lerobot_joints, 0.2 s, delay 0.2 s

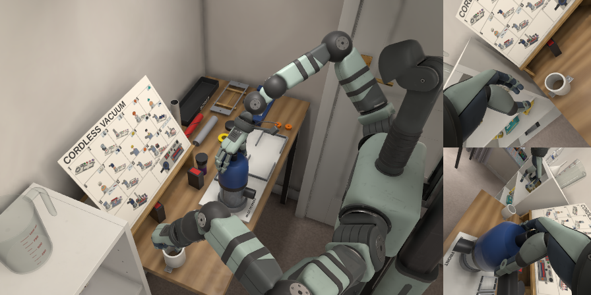R joints 138 21 50 105 19 -22 -57, 473 9 212, 0 2 -100, 39 92 2, 81, tips 11 -12 102, 17 91 103, 3 89 105, -10 85 103. L joints 147 62 44 108 60 -1 -47, 512 341 200, -1 -1 -100, -100 0 1, 26, tips 13 -20 105, 20 -58 106, 6 -58 105, -9 -34 55. Torso joints 613. Base. Camera 174 751 1092, 29 -64 -71, -91 -41 0
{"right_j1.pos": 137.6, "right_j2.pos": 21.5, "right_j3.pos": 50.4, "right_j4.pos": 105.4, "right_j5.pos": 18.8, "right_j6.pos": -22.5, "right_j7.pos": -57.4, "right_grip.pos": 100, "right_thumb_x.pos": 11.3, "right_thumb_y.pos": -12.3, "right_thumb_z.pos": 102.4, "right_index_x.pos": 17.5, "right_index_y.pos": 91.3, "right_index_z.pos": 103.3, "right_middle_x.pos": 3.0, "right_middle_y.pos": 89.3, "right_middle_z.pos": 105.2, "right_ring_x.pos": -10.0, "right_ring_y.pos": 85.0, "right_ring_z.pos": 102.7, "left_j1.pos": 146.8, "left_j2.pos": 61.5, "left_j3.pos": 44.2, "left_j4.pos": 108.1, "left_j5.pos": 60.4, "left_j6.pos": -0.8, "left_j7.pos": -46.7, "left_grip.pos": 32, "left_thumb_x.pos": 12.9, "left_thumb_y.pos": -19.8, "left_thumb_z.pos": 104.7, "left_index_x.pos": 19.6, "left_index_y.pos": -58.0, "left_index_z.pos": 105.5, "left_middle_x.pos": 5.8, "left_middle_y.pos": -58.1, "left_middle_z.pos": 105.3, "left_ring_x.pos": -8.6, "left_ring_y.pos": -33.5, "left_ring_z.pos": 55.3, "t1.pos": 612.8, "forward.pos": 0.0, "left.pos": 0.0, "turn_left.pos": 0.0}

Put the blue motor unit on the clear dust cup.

{"right_j1.pos": 144.2, "right_j2.pos": 13.2, "right_j3.pos": 53.4, "right_j4.pos": 113.4, "right_j5.pos": 35.5, "right_j6.pos": -4.3, "right_j7.pos": -17.4, "right_grip.pos": 93, "right_thumb_x.pos": 13.4, "right_thumb_y.pos": 13.3, "right_thumb_z.pos": 106.4, "right_index_x.pos": 15.3, "right_index_y.pos": 81.7, "right_index_z.pos": 106.1, "right_middle_x.pos": 3.8, "right_middle_y.pos": 84.6, "right_middle_z.pos": 104.9, "right_ring_x.pos": -8.7, "right_ring_y.pos": 81.2, "right_ring_z.pos": 103.1, "left_j1.pos": 146.8, "left_j2.pos": 61.5, "left_j3.pos": 44.2, "left_j4.pos": 108.0, "left_j5.pos": 60.3, "left_j6.pos": -0.8, "left_j7.pos": -46.7, "left_grip.pos": 32, "left_thumb_x.pos": 13.1, "left_thumb_y.pos": -20.2, "left_thumb_z.pos": 104.7, "left_index_x.pos": 19.6, "left_index_y.pos": -58.1, "left_index_z.pos": 105.5, "left_middle_x.pos": 5.8, "left_middle_y.pos": -58.1, "left_middle_z.pos": 105.3, "left_ring_x.pos": -8.6, "left_ring_y.pos": -33.5, "left_ring_z.pos": 55.4, "t1.pos": 612.8, "forward.pos": 0.0, "left.pos": 0.0, "turn_left.pos": 0.0}
